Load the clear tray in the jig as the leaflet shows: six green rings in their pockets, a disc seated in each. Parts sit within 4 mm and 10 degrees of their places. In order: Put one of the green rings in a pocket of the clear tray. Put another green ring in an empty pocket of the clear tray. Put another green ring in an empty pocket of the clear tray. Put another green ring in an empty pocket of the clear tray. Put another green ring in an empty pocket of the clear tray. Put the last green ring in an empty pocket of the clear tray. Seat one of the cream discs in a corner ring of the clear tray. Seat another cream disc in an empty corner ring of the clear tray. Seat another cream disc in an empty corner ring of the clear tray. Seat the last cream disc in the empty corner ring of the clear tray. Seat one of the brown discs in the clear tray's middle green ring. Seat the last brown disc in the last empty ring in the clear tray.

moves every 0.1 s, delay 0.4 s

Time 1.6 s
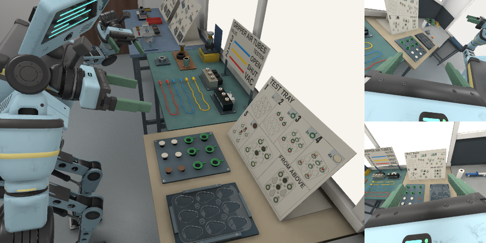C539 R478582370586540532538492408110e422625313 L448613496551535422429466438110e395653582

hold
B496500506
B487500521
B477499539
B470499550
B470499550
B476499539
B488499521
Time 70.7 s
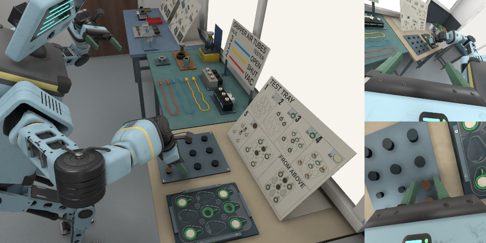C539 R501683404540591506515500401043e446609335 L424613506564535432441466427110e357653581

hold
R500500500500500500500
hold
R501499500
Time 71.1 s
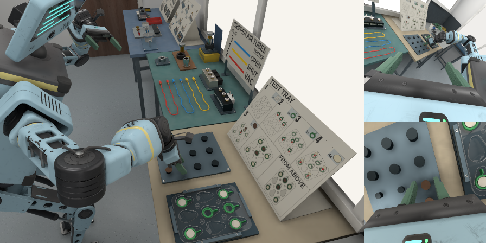C539 R501683404540591506515500401043e446609335 L424613506564535432441466427110e357653582

R502493497500500500494
R504486492500501500500
R509482478500503500500
R515481465500504500500
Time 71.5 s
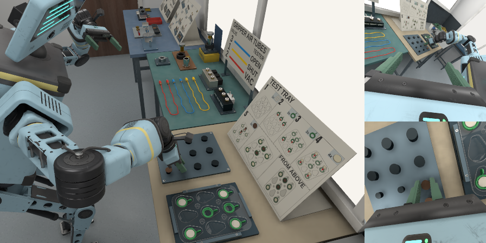C539 R501683404540591506515500401024e446609335 L424613506564535432441466427110e357653582

R520486456500505500500
R522493452500506500500
R523500451499506500500
R522505451499506500500
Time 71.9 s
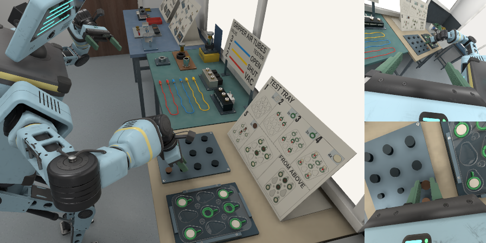C539 R503678400540591506513500401024e443610332 L424613507564535432441466427110e357653582

R522509453500506500500
R520512457500505500500
R514512469499504499500
R508511482499504499500
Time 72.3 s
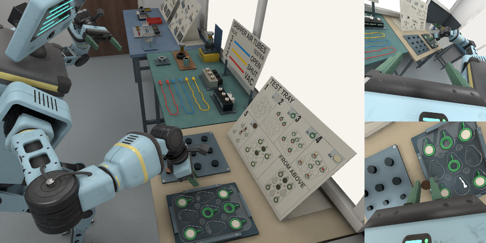C539 R512674379540591503506500400024e435616324 L424613506564535432441466427110e357654582

R503506493
R501502498
R500500500
hold
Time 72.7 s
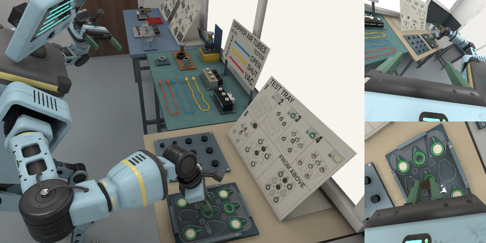C539 R520679361540591499498500400024e432620322 L424613506564535432441466427110e357653582

R500500501
R501503501
R501506502
R501505502
R500503501500499501515
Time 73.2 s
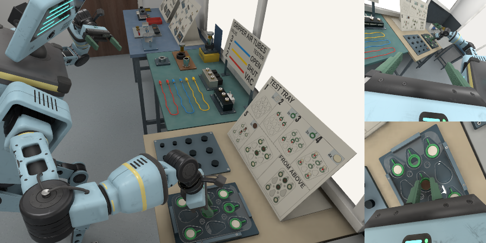C539 R521681359541591498496500400024e432620322 L424613506564535432441466427110e357653582

R500501500500499501509
R500500500500500500500
R500500500
R500499500
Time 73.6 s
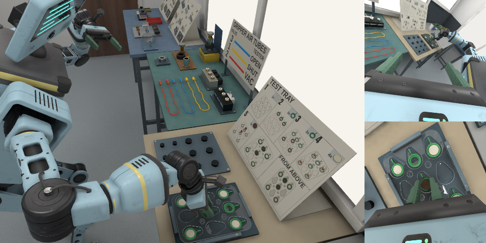C539 R521683360541591498496500400024e433619323 L424613506564535432441466427110e357653582

R498494502
R495489506
R487484516500498500500
R480482526500497500509
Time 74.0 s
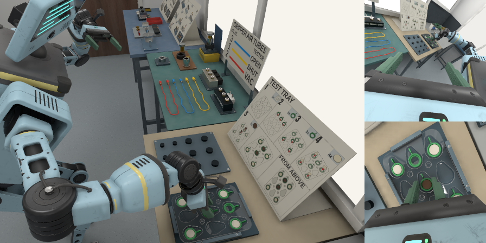C539 R521683360540591498496500400033e433619323 L424613506564535432441466427110e357653582

R475485533500496500500
R473490536500495500500
R472495538500495500500
R472499538500496500500
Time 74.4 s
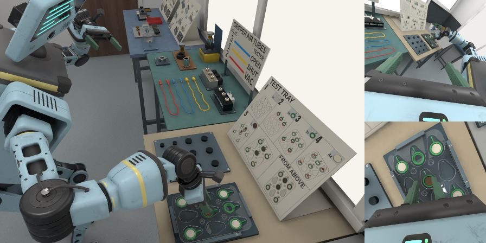C539 R517677365541591499498500400035e432620322 L424613506564535432441466427110e357653582

R471502538500496500500
R472505537501495500500e511492508
R473508535501495500500e513493511
R475511532500495501500
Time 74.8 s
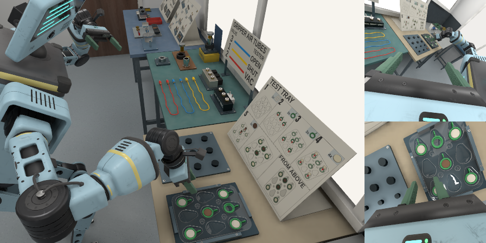C539 R507673379541591502504500400042e432619322 L424613506564535432441466427110e357653582

R483511524
R490510514501498500500
R495505506501498500500
hold
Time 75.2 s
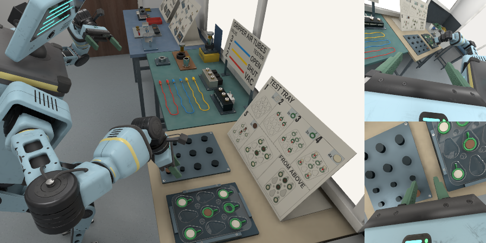C539 R493676397541591505512500401042e438613327 L424613506564535432441466427110e357653581

hold
hold
R501507500
R501513501
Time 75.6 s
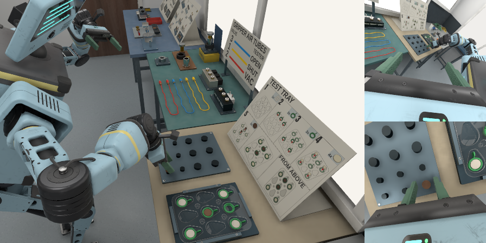C539 R489679402541591506515500401042e440612329 L424613506564535432441466427110e357653582

R501510500499500500500
R500504500
hold
hold
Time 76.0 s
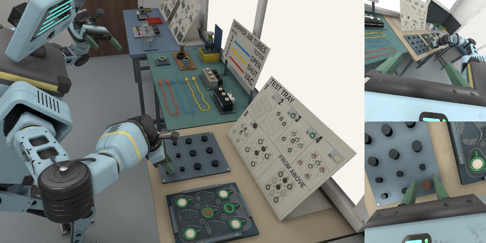C539 R490681403541591507515501401042e440612329 L424613506564535432441466427110e357653582

R500500500500500500478
hold
hold
hold
R501499500
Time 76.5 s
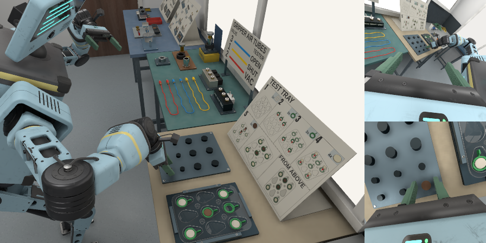C539 R490683403541591506515500401042e442612330 L424613506564535432441466427110e357653582

R504494498
R508487493500501500494
R519483484500502500500
R531482475500503500500
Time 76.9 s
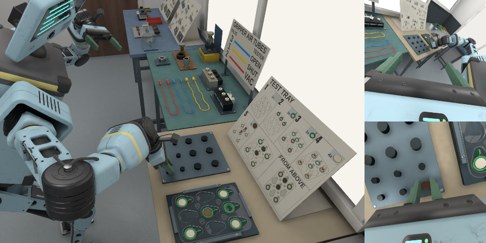C539 R490683403541591506515500401024e442612330 L424613506564535432441466427110e357653582

R539486469500503500500
R542492467500504499500
R543497466500504499500
R543500466500504500500
